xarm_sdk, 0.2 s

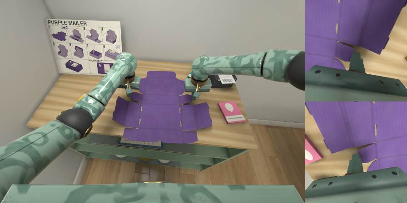R 536 -214 847, 1 -9 -100, 6 99 -9, 0. L 554 124 848, 0 9 -100, 5 99 9, 0. Base. Head 0 55. Camera 126 0 1397, 57 0 -82, 0 -100 0
right.set_servo_cartesian([536.1, -213.7, 847.0, -174.7, 0.7, 176.8])
right.set_gripper_position(0)
left.set_servo_cartesian([554.2, 124.4, 847.6, 175.0, -0.2, 176.9])
left.set_gripper_position(0)
base.move(0.0, 0.0, 0.0)
head.move(0.1, 55.1)

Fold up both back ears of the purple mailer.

right.set_servo_cartesian([535.4, -221.0, 844.3, -180.7, 0.3, 176.8])
right.set_gripper_position(39)
left.set_servo_cartesian([554.6, 131.8, 845.0, 180.8, -0.3, 176.4])
